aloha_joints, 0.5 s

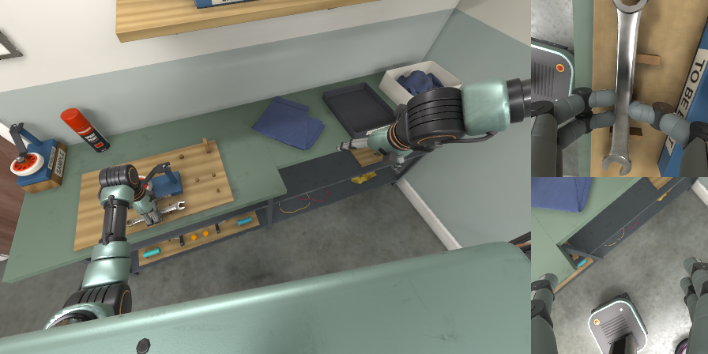R joints -20 126 141 -117 47 14, 419 -340 1127, 40 -12 -91, -43 -90 -7, 126, tips 0 -75 146, 12 74 147, -12 74 147. L joints 13 13 82 12 -98 -169, 482 323 846, -4 0 -100, 97 23 -4, 10, tips 0 17 130, 12 -10 132, -12 -11 131. Torso joints 827. Base. Camera 122 -12 1574, 52 -9 -85, -17 -99 0
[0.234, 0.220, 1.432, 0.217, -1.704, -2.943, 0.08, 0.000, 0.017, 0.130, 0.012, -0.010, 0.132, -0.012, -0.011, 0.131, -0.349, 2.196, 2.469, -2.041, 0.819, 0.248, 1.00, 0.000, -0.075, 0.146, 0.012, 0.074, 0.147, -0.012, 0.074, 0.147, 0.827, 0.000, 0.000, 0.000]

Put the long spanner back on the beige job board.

[0.233, 0.219, 1.435, 0.217, -1.705, -2.943, 0.11, 0.000, 0.020, 0.130, 0.012, -0.013, 0.132, -0.012, -0.013, 0.131, -0.349, 2.197, 2.469, -2.041, 0.819, 0.248, 1.00, 0.000, -0.075, 0.146, 0.012, 0.074, 0.147, -0.012, 0.074, 0.147, 0.827, 0.000, 0.000, 0.000]
